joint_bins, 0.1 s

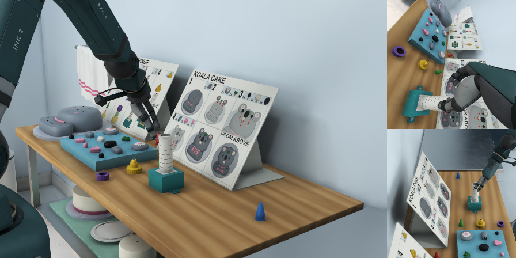R joints -27 23 111 1 -33, 588 262 959, 34 -20 -92, 60 80 5, 56, tips 15 11 124, 21 82 126, 4 82 125. Torso joints 587. Base. Camera -116 -687 1285, 64 72 -27, 75 -66 1

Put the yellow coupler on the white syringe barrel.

125 136 120 131 143 151 128 128 128 128 128 128 128 128 128 128 128 128 128
